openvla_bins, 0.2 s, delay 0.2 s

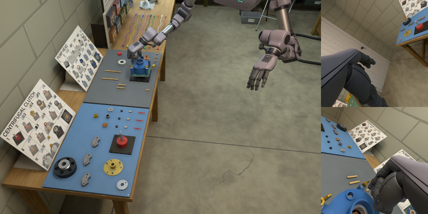R -188 -307 1838, -24 79 56, -80 16 -57, 0, tips 21 44 81, 20 48 125, 5 43 74, -11 40 66, -27 38 60. L 451 -109 1257, 0 91 42, 77 -27 58, 96, tips 15 12 123, 26 -105 124, 5 -106 125, -16 -106 122, -40 -102 103. Base. Camera 1213, 0 -71 -70

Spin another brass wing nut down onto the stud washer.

133 133 125 128 128 128 0 128 128 128 128 128 128 128 128 128 128 128 128 128 128 128 128 128 128 128 128 128 255 128 128 128 128 128 128 128 128 128 128 128 128 128 128 128 128 128 128
